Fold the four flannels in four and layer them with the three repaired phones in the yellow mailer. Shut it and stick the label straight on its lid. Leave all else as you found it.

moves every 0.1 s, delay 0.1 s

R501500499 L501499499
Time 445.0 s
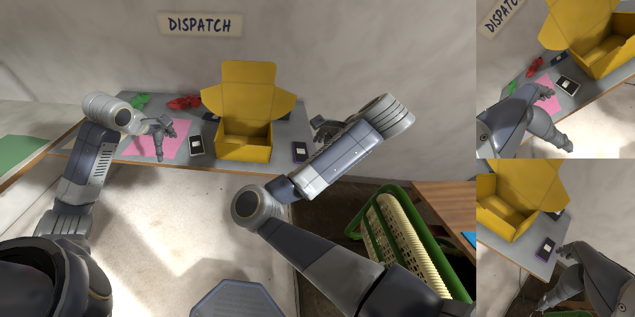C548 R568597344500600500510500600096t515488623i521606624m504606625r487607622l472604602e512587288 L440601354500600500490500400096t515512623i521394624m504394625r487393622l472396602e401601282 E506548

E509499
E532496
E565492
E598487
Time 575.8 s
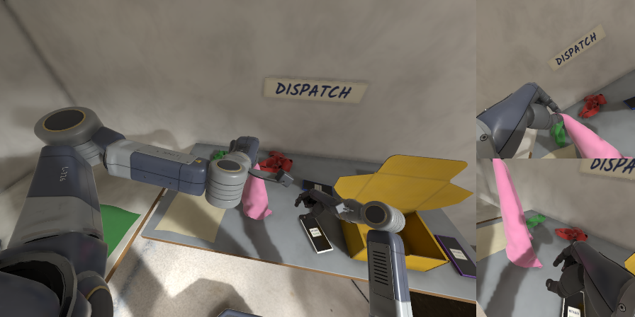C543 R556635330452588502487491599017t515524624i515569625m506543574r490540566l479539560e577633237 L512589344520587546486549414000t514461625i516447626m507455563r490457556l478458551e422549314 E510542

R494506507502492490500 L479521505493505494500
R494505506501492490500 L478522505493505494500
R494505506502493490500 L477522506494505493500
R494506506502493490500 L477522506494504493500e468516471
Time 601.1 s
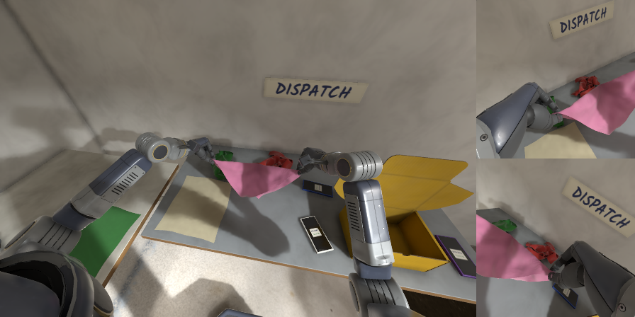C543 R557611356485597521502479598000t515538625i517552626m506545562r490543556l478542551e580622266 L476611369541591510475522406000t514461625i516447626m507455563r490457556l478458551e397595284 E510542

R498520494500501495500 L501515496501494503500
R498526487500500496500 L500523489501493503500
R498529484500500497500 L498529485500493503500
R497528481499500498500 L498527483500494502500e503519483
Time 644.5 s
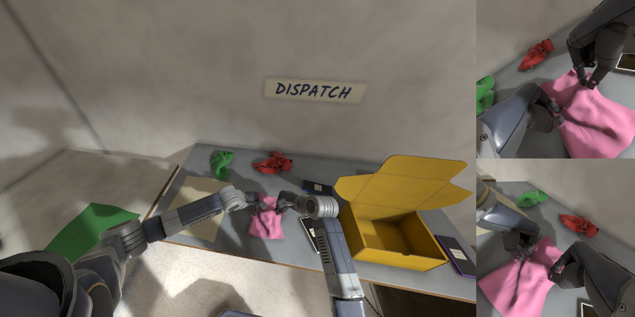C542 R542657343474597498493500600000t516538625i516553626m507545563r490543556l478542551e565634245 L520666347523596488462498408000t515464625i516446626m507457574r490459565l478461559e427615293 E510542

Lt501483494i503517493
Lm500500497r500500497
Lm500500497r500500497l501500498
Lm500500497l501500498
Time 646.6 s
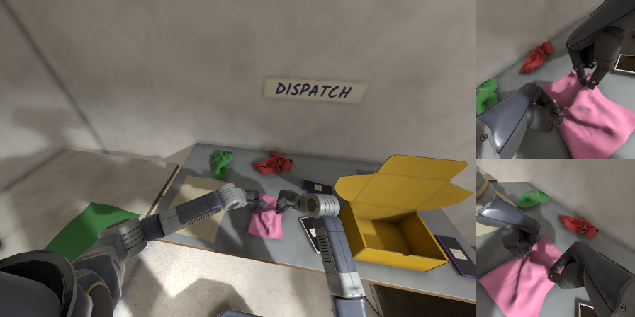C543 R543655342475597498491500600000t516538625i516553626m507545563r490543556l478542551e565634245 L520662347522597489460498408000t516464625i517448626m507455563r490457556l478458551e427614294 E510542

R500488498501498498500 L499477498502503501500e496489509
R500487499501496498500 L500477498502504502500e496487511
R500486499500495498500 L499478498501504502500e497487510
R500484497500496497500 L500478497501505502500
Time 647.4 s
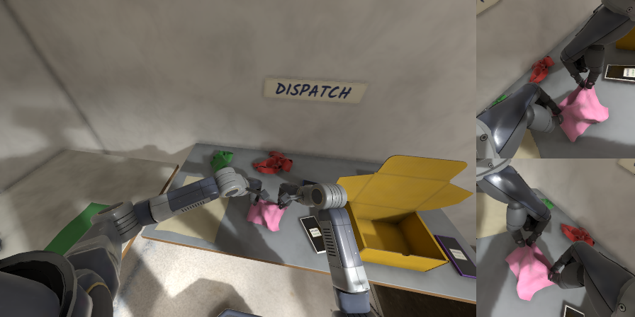C543 R542642340484599497478499598000t516538625i516553626m507545563r490543556l478542551e568632251 L518642345514599492449500414000t516464625i516448626m507455563r490457556l478458551e423604301 E510542

R499480493500495497500 L499479492502505503500e498486510
R498480492501495497500 L499480491502505503500
R498481492501496497500 L499482492501504503500
R499484493500497498500 L499485493501503502500
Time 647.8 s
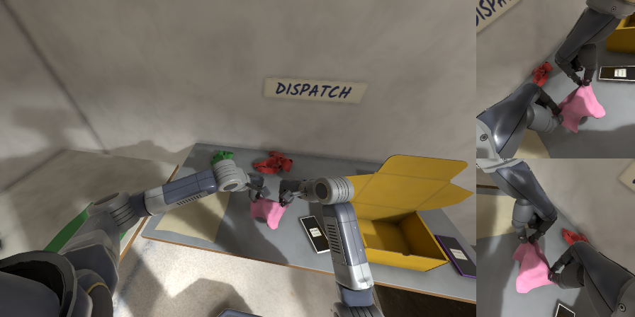C543 R542635338488599498472499596000t516538625i516553626m507545563r490543556l478542551e569631254 L518634342510599493443500418000t516463625i516448626m507455563r490457556l478458551e423599304 E510542

R499488495500498499500 L500490494501503501500
R500494497 L500495497
R500498498
hold
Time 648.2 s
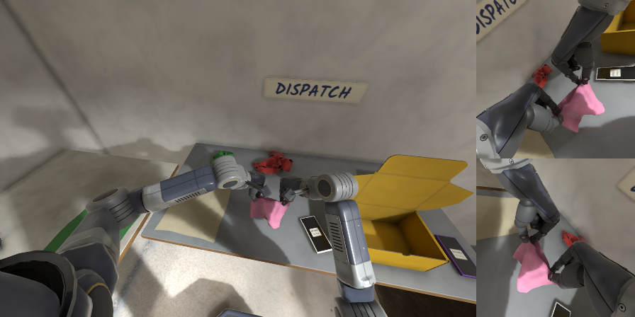C543 R542631336490599497470500595000t516538625i516553626m507545563r490543556l478542551e570630256 L518631340509599494441500420000t516463625i516448626m507455563r490457556l478458551e423597305 E510542

hold
hold
hold
hold
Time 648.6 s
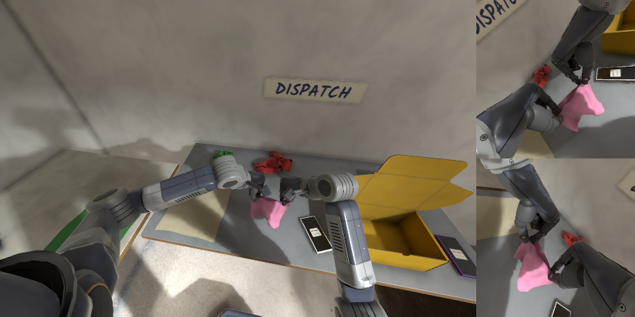C543 R542631336490599497470500595000t516538625i516553626m507545563r490543556l478542551e570630256 L518631340509599494441500419000t516463625i516448626m507455563r490457556l478458551e423597305 E510542

hold
hold
hold
hold
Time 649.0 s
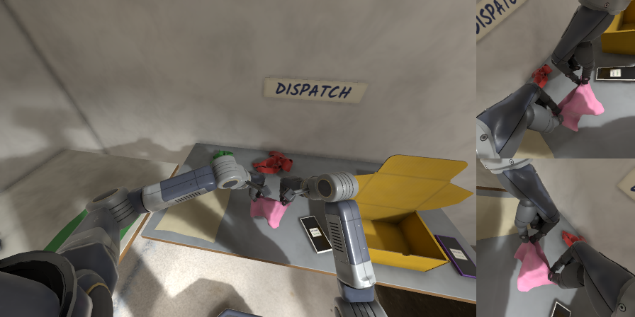C543 R542631336490599497470500595000t516538625i516553626m507545563r490543556l478542551e570630256 L518631340509599494441500419000t516463625i516448626m507455563r490457556l478458551e423597305 E510542

hold
hold
hold
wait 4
R500499495 L499499495
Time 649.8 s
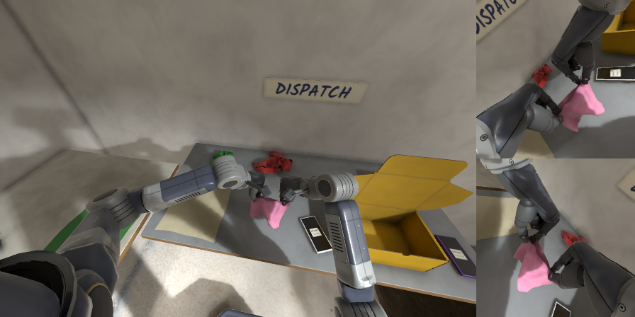C543 R542631336489599497470500595000t516538625i516553626m507545563r490543556l478542551e570630256 L518631340509599494441500419000t516463625i516448626m507455563r490457556l478458551e423597305 E510542

R499499491 L498499490
R498500486 L496499485500499500500
R498500482500500499500 L496500482
R498499480 L496500480500499501500e496501497
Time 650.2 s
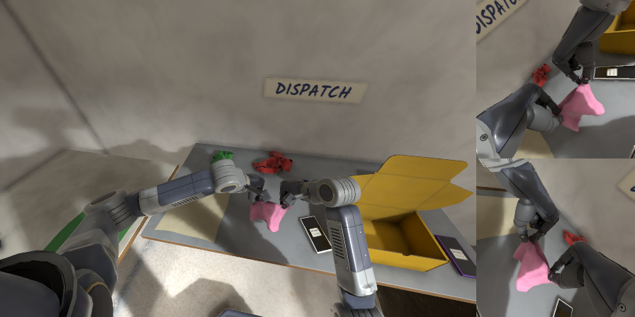C543 R541631332490599497470499595000t516538625i516553626m507545563r490543556l478542551e569631254 L517630336509599494441500419000t516463625i516448626m507455563r490457556l478458551e421598304 E510542

R498499479500501500500 L495499480
R498500479 L496499480
R498500479500501499500 L496500480
R498500479 L495500480
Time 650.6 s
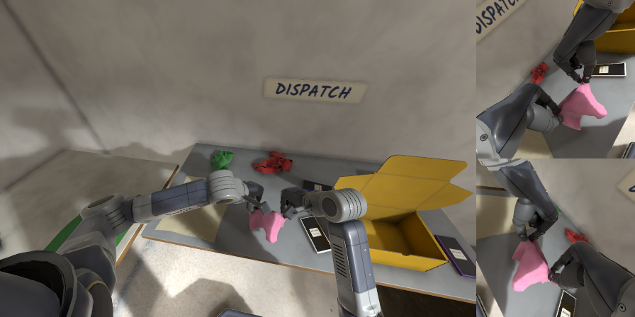C543 R540631323490599498471499596000t516538625i516553626m507545563r490543556l478542551e567633247 L515631327508599494442500419000t516463625i517448626m507455563r490457556l478458551e420600302 E510542

R498500480 L495500480501499501500
R498499480 L495499480
R499499479500501499500 L495499480e497501497
R499500480 L495500480500499501500e497501498
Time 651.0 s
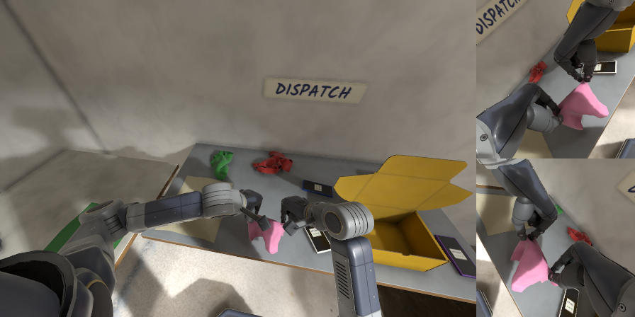C542 R539631315491600498471499596000t516538625i516553626m507545563r490543556l478542551e564635240 L513631319508600495443500418000t516463624i517447626m507455563r490457556l478458551e419602300 E510542

R499500481 L495500481e499502498
R500500485 L496500485
R500500489 L497500490
R501500494 L498500495
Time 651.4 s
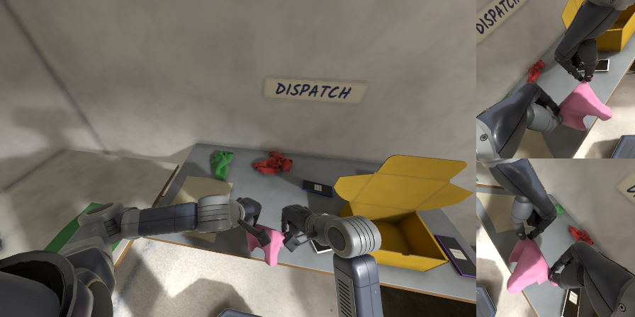C542 R538631307491600498472499596000t516538625i516553626m507545563r490543556l478542551e560636232 L512631312508600495443500418000t516463624i517447626m507455563r490457556l478458551e418603299 E510542

hold
hold
hold
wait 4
R500501500500498499500 L501501500501502501500
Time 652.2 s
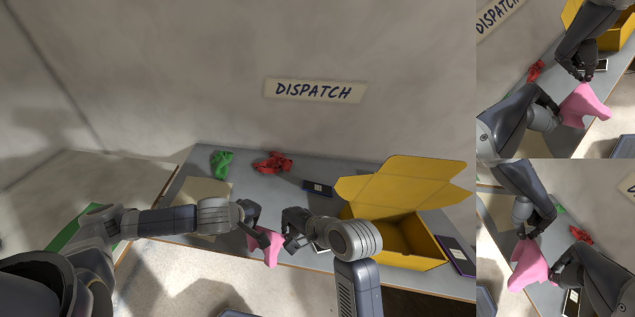C542 R538631307491600498472499596000t516538625i516553626m507545563r490543556l478542551e560636232 L512631311507600495443500418000t516463624i517447626m507455563r490457556l478458551e418603299 E510542

R498502500501496498500 L503502499501504502500
R496502500501495497500 L504502499501506502500
R496502500501494498500 L504502498502506502500
R497501500 L503501498
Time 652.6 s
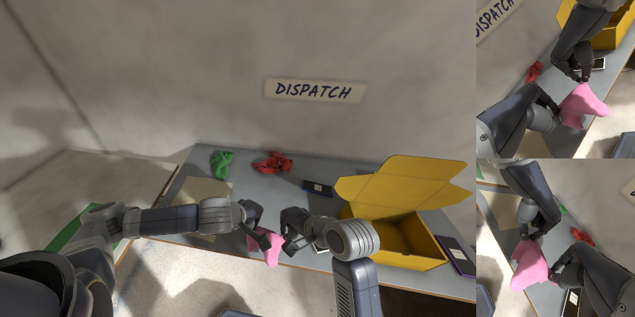C542 R537632307494600498466500594000t516538625i516553626m507545563r490543556l478542551e560636232 L513632311505600496438500421000t516463624i516447626m507455563r490457556l478458551e419602300 E510542

hold
hold
hold
hold
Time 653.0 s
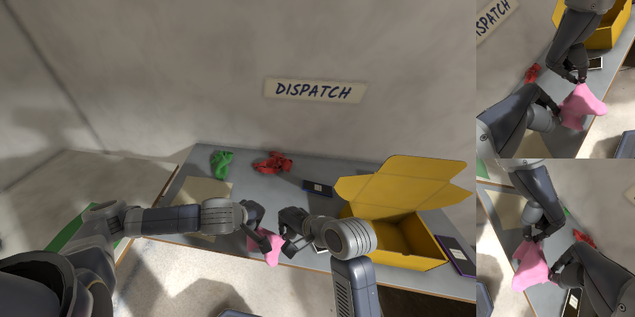C542 R537632307494600499464499593000t516538625i516553626m507545563r490543556l478542551e560636232 L514632311504600497437500422000t516463624i516447626m507455563r490457556l478458551e419602300 E510542

R500500499500500499500 B500498500
B499492500
L501500499 B498483500
B497474500
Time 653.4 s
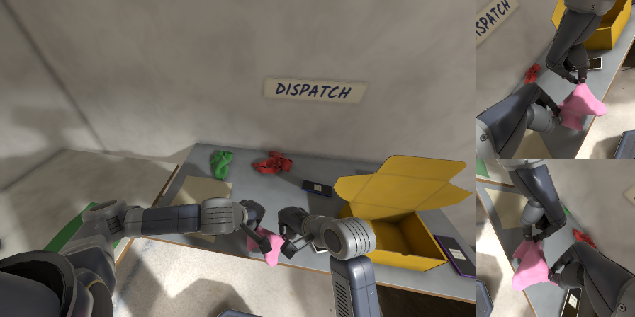C543 R537632307496600498464500593000t516538625i516553626m507545563r490543556l478542551e562636231 L514632311504600497437500422000t516463624i516447626m507455563r490457556l478458551e422602300 E510542

B496465500
B496456500
B495449500
B494444499
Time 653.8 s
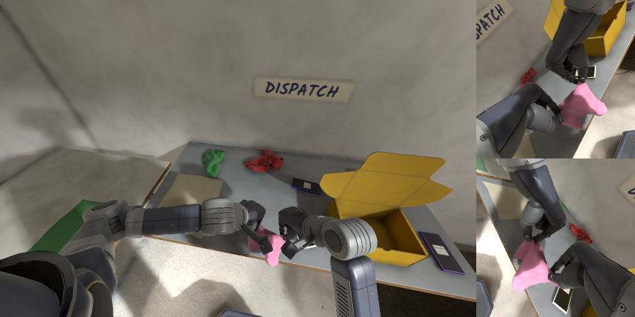C542 R537632307495600499464500593000t516538625i516553626m507545563r490543556l478542551e561636232 L514632311504600497437500422000t516463624i516447626m507455563r490457556l478458551e421602300 E510542

B493440499
B493436500
B493433500
B493432500
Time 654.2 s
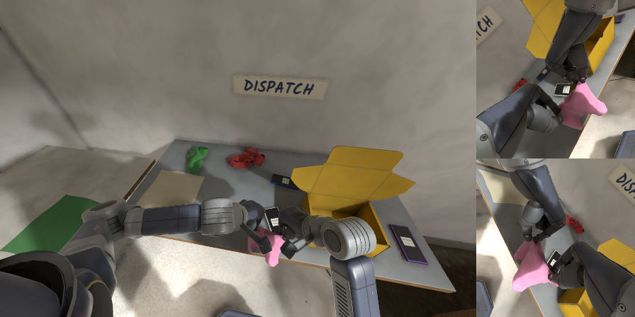C542 R537632307495600499464500593000t516538625i516553626m507545563r490543556l478542551e560636232 L514632311504600497437500422000t516463624i516447626m507455563r490457556l478458551e420602300 E510542

B493433500
B493435500
B493438499
B494442499
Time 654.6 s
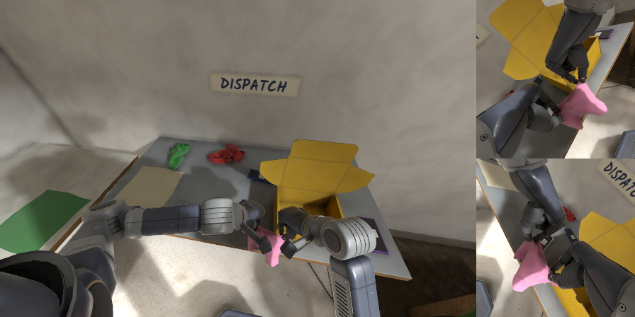C542 R536632307495600499464500593000t516538625i516553626m507545563r490543556l478542551e559636232 L513632311504600497437500422000t516463624i516447626m507455563r490457556l478458551e419602300 E510542

B494448500
B495454500
B496461500
B497470500
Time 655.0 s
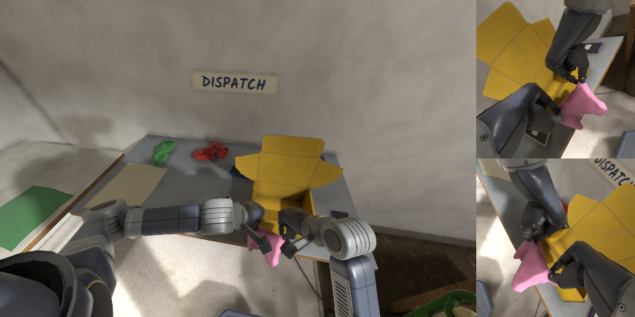C542 R536632307495600499464499593000t516538625i516553626m507545563r490543556l478542551e559636232 L513632311504600497437500422000t516463624i516447626m507455563r490457556l478458551e419602301 E510542

B498479500
B499488500
hold
hold
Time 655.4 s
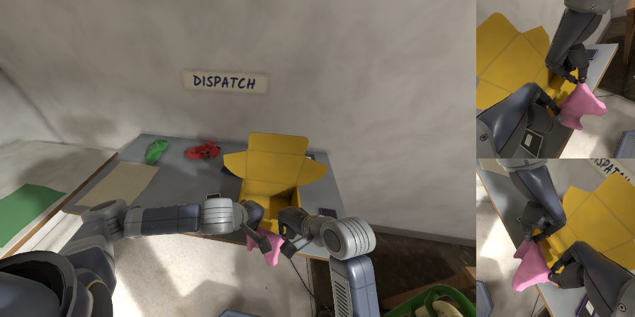C542 R536632307495600499464499593000t516538625i516553626m507545563r490543556l478542551e559636232 L513632311504600497437500422000t516463624i516447626m507455563r490457556l478458551e418602301 E510542

hold
hold
hold
hold
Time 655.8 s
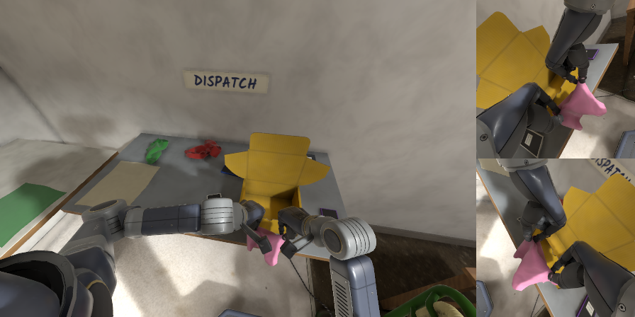C543 R537632307495600499464500593000t516538625i516553626m507545563r490543556l478542551e560636232 L514632311504600497437500422000t516463624i516447626m507455563r490457556l478458551e420602300 E510542

hold
hold
hold
R501500503 L501500503
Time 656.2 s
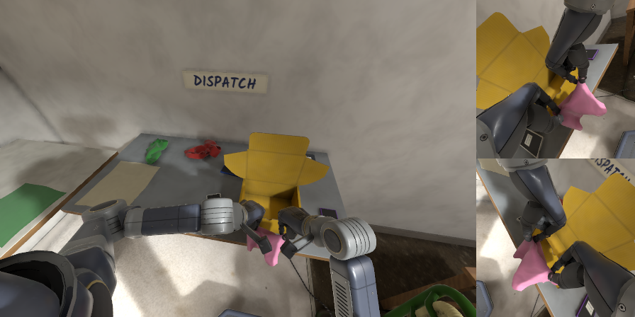C542 R537632307495600499464500593000t516538625i516553626m507545563r490543556l478542551e560636232 L514632311504600497437500422000t516463624i516447626m507455563r490457556l478458551e419602300 E510542

R503500507501500500500 L502500507501500500500
R504500512502500500500 L503500512502500500500
R505501515502500499500 L505500516502501500500
R506501517502499499500 L505501518502501500500
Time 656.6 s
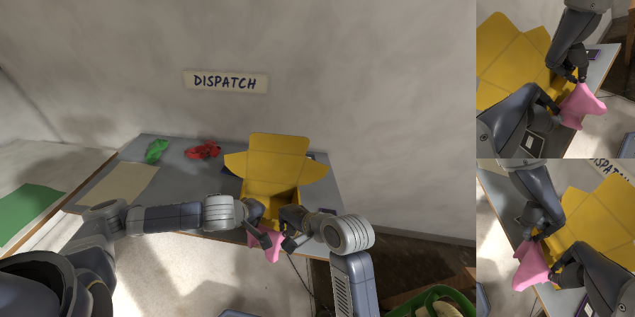C542 R538632311495600500464498593000t516538625i516553626m507545563r490543556l478542551e561636235 L515632315504600498437501422000t516463624i516447626m507455563r490457556l478458551e420602301 E510542

R506502519503499499500 L505502519503501500500
R506502520 L505503519503500499500
R506503519503500500500 L505503519503500499500e501496504
R505503519503500500500 L504504518503501500500
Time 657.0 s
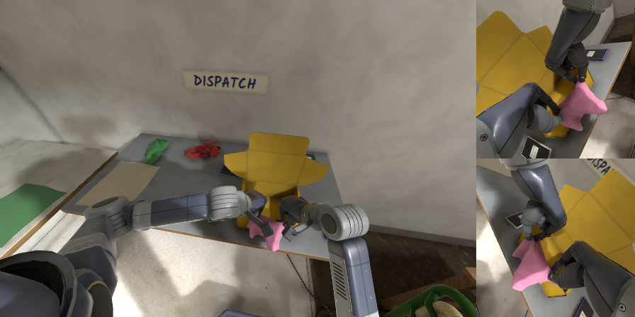C542 R540633319497600503463496593000t516538625i516553626m507545563r490543556l478542551e563635239 L517633323504600502436504423000t516463624i516447626m507455563r490457556l478458551e421601302 E510542

R504504518503499499500 L504505518503501500500
R503506518504499498500 L504506518504501500500
R503508517505500498500 L503508517505501500500
R502510516505500499500 L502511517505500500500
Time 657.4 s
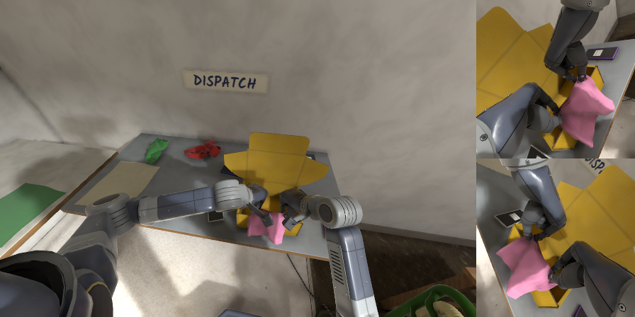C543 R542636329498600508462492592000t516538625i516553626m507545563r490543556l478542551e565635242 L519636333504600507435508425000t516463624i516447626m507455563r490457556l478458551e422600303 E510542

R502513516505499499500 L502512516505500500500
R503514516505499498500 L503513516505501500500
R503513516505499498500 L503514516505501500500e502502499
R503513516506499498500 L503513515506501499500e502503498
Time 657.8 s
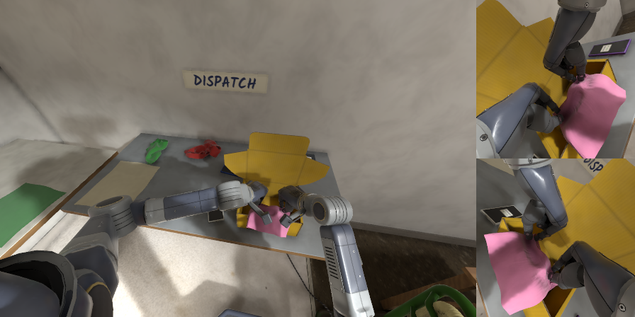C543 R544642337501599515461486591000t516538625i516553626m507545563r490543556l478542551e564635241 L520642341504599514434513426000t516463624i516447626m507455563r490457556l478458551e423602302 E510542

R503513515507500498500 L503512514507501499500e503505497
R502512513506500498500 L502512513507500500500t500485495
R501510511506499498500 L502511511506500500500
R501508508505499498500 L502508508504501500500
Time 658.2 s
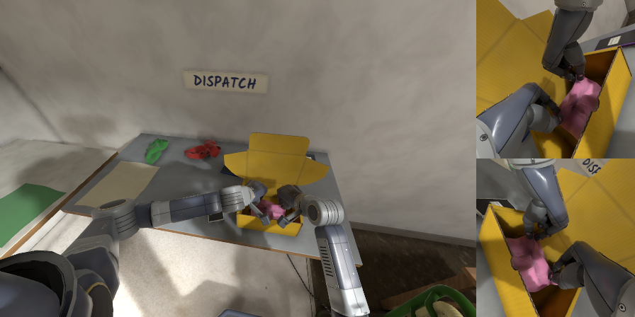C543 R545648344503597524460480589000t516538625i516553626m507545563r490543556l478542551e563635240 L521648348504597523434520428000t516463624i516447626m507455563r490457556l478458551e424605301 E510542

R502506506503500499500 L502505506503501500500
L501503503
hold
hold
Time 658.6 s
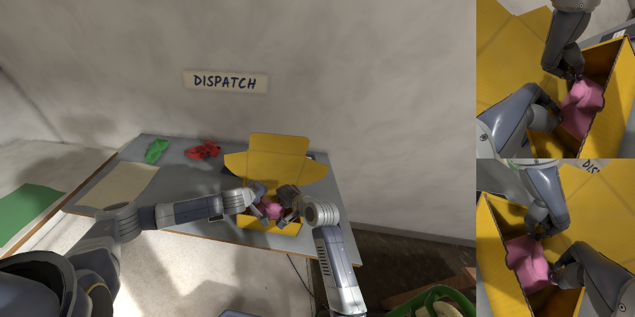C543 R545650346504596527459477588000t516538625i516553626m507545563r490543556l478542551e563635239 L521650350504596527433522429000t516463624i516447626m507455563r490457556l478458551e424605301 E510542

hold
L499499499
hold
R500501500501500500500 L500500500501500500500
R500502502502500500500 L500502502503500499500
R500504504503500499500 L500504504504500499500
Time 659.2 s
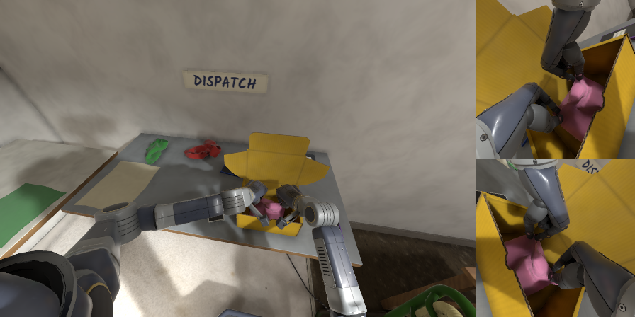C543 R545650347504596528459476588000t516538625i516553626m507545563r490543556l478542551e563635239 L521650350504596527433523429000t516463624i516447626m507455563r490457556l478458551e424605300 E510542

R500506506505500499500 L500506506504500499500
R500507507505500499500 L501507507505500499500
R501507507505500499500 L501507507505500499500
R501507507505500499500 L501507507505500499500
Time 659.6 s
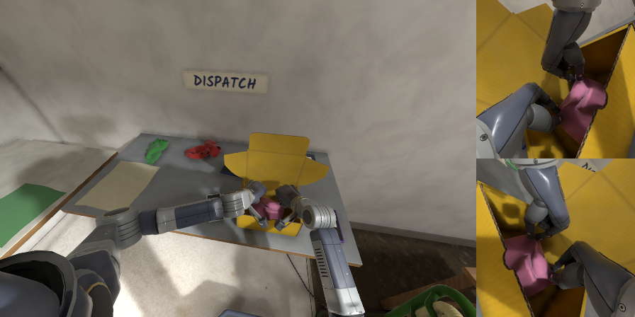C543 R545653350506594534459471586000t516538625i516553626m507545563r490543556l478542551e563636238 L522653354506594534433529431000t516463624i516447626m507455563r490457556l478458551e425609297 E510542

R502508507505500500500 L501508507505499499500
R502508506505500500500 L501507507504500499500
R501507505504500499500 L501506505504500500500e503503499
R500504503 L501504503503500500500
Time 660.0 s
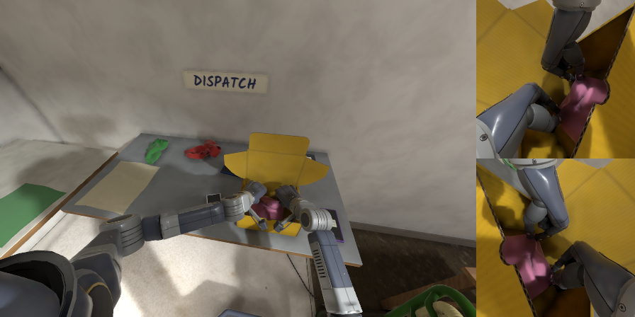C543 R546656354506591541459465584000t516538625i516553626m507545563r490543556l478542551e562636237 L522656358507591540434534433000t516463624i516447626m507455563r490457556l478458551e426612296 E510542

R500501501501500500500
L500500500
hold
hold
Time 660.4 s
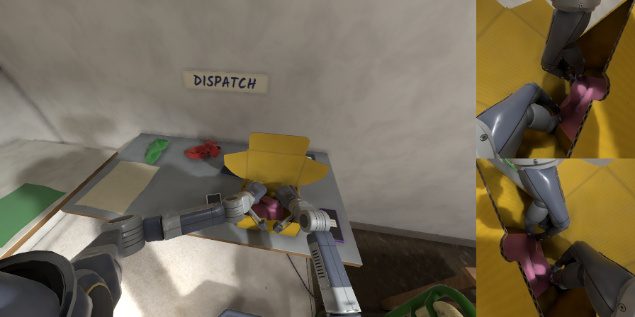C543 R546657355506591542458464584000t516538625i516553626m507545563r490543556l478542551e562636237 L522657358507591542434535434000t516463624i516447626m507455563r490457556l478458551e427612295 E510542

hold
Rt500511496i502489496m500500501r500500501 Lt500487496i502514495m500500501r500500501l500500501
Rt500502498i501499499m500499505r500498503l501499503 Lt500497498i501503498m500501505r500502503
R500500499t499492499i499510500m500499509r500499505l501497505 Lt499507500i499490500m499499507r500503506l501502505
Rt499488499i498514499m500501508r500498505l500498504 Lt499511500i499486499m499501509r500502509l501503507
Rt499487500i498514499m500500506r500499504 Lt499512500i499485499m500502505l501502506
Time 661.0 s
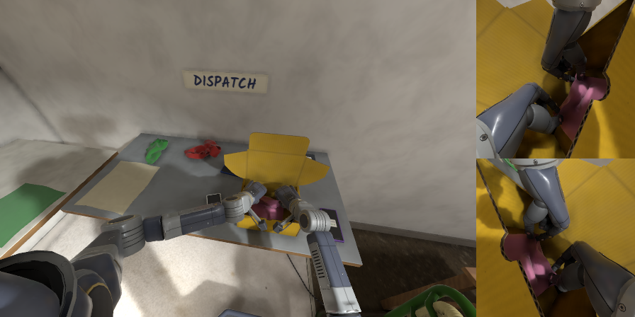C543 R546657355506591542458464584000t515536624i516557626m507544569r490541560l479540555e562636237 L522657358507591542434535434001t516465624i516443625m506455568r490460560l478460554e427612295 E510542

Rt500493500i499508499r500500502l500500502 Lt499507500i499491500m500501504l500501504
Ri500502500r500500502 Lt500502500i499497500
Rm499499501r500500502 Lm500500502
Rr500500502l501500502 L500500499
Rm500500501r500500502 Li500501500m500500501
R500500499r500500502 L500501499
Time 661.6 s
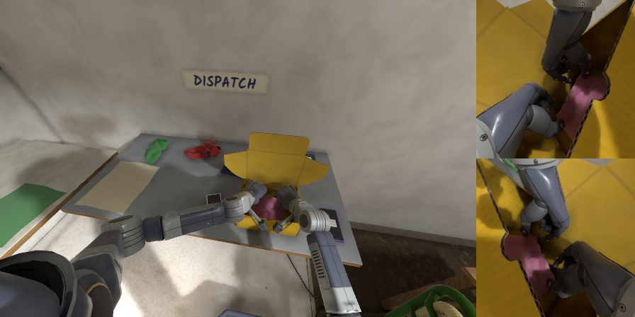C543 R546657355506591542458464584014t515526624i515567625m506543574r490541564l478539558e562636237 L522657358507591542434535434015t515474624i515432625m506457574r490460566l478461559e427612295 E510542

Rl500500501
R500501499
L500500499
hold
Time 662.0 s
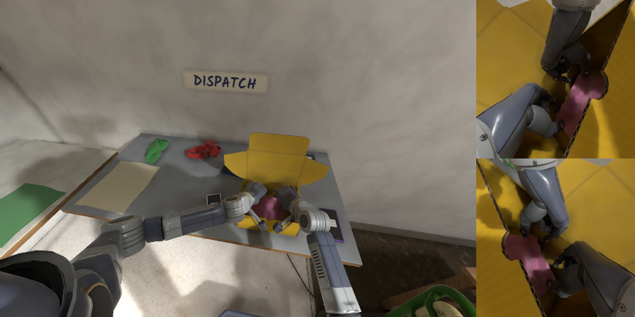C543 R546658355506591542458464584014t515526624i515567625m507544574r490541566l478539559e562636237 L522658358507591542434535434014t515474624i515432625m506457574r490460566l478461559e427612295 E510542

R500500499 L500500499
L499500499
hold
hold
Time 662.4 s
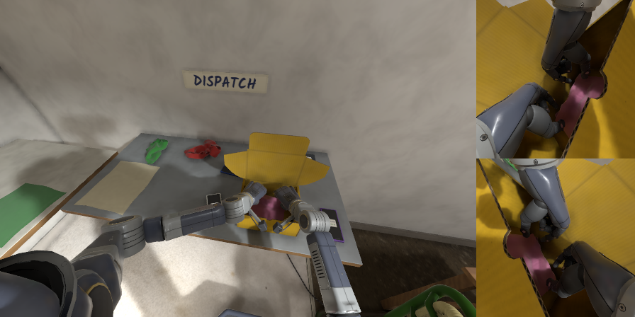C543 R546658355506591542458464584014t515526624i515567625m507544574r490541566l478539559e562636237 L522658358507591542434535434014t515474624i515432625m506457574r490460566l478461559e427613295 E510542

hold
R500495499 L500495499499500500500
R500491498499500500500 L500489498498500500500
R499486497497500500500 L500483496498500500500
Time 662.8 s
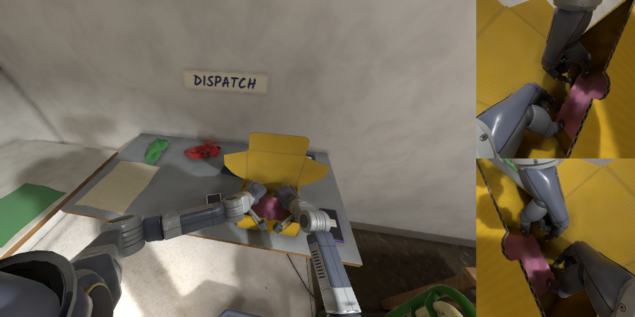C543 R546657354506591542458465584014t515526624i515567625m507544574r490541566l478539559e562636237 L522657358507591541434535433014t515474624i515432625m506457574r490460566l478461559e426612295 E510542

R499482496497500500500 L499479495497500501500
R499477495497500501500 L499475494496500501500
R499475494496500501500 L499473492495500501500
R499474492495500501500 L497470490494500501500e496478515
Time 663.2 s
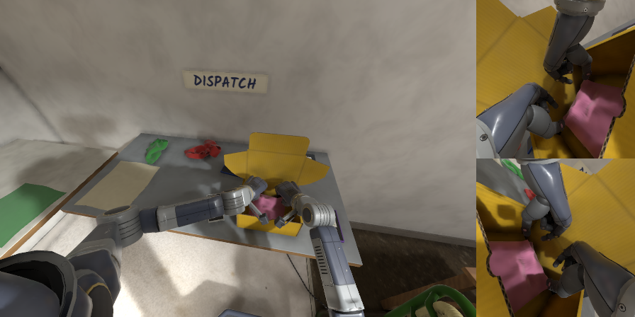C543 R546649353506593537459468585014t515526624i515567625m507544574r490541566l478539559e563635239 L522647356506593536434531432014t515474624i515432625m506457574r490460566l478461559e425607299 E510542

R500473491494500501500 L496468488493500501500e495476515
R500473489494500501500 L494468485493500502500e495478512
R501473487494500501500 L492470485493500502500e494481509
R503474486494500501500 L491475487493501501500e492483506
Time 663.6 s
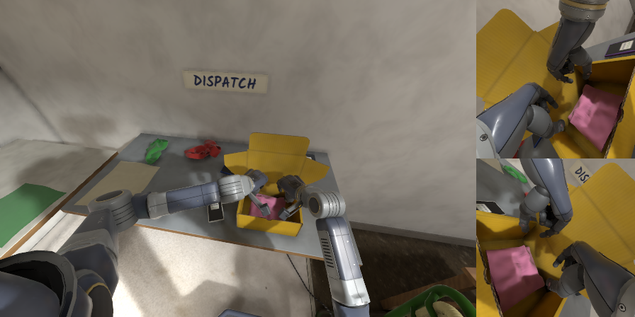C543 R546636347504596528459476588014t515526624i515567625m507544574r490541566l478539559e566634246 L519633350504597525433521429014t515474624i515432625m506457574r490460566l478461559e422596306 E510542

R504476485494500501500 L489482489494503501500e489485503
R505481484495501502500 L484487491494507501500
R507485484496503503500 L480490493494510501500
R510487482497506503500 L475491495495511500500
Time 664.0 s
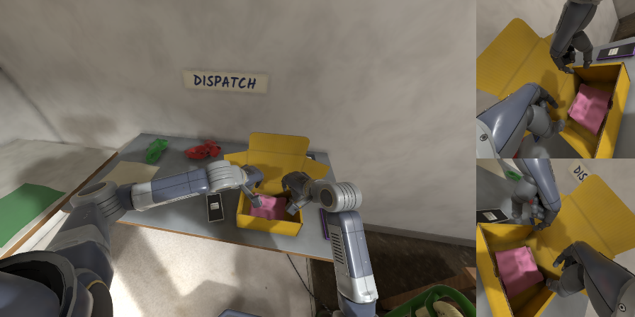C543 R548628342502598521461481590014t515526624i515567625m507544574r490541566l478539559e568632250 L514627346504598517428515432014t515474624i515432625m506457574r490460566l478461559e417591306 E510542

R515489480498507504500 L471492496495511500500
R518491478499507504500 L468494498495511501500
R520492478499507504500 L467496500495511501500
R520493479498507504500 L469497501495511501500e480490485
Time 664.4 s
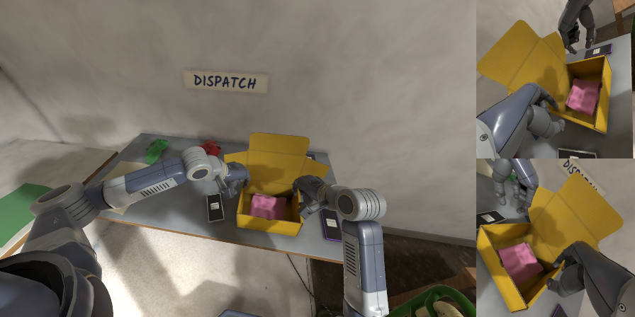C543 R554623333499598519471482594014t515526624i515567625m507544574r490541566l478539559e568633247 L501624344506599509417510445014t515474624i515432625m506457574r490460566l478461559e405586299 E510542

R519495479499507503500 L471499503495511501500e485493488
R518495478500507502500 L472503504497511502500e490498490
R518495478501507501500 L473506504498511503500e492503490
R517496479501507500500 L473509503499511503500e495503492
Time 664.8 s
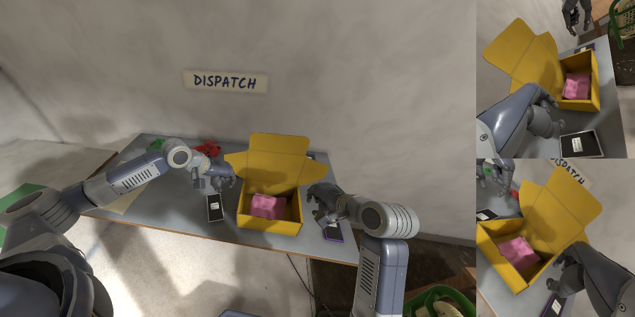C543 R563621324496598519483481597014t515526624i515567625m507544574r490541566l478539559e566635242 L488624346504600503409505459014t515474624i515432625m506457574r490460566l478461559e398583293 E510542

R516497480501506500500 L474511503499511502500e496504493
R515497482501506500500 L477512503499509502500
R513498484500505500500 L480511503499508502500
R510499488500504500500 L485509502500506502500
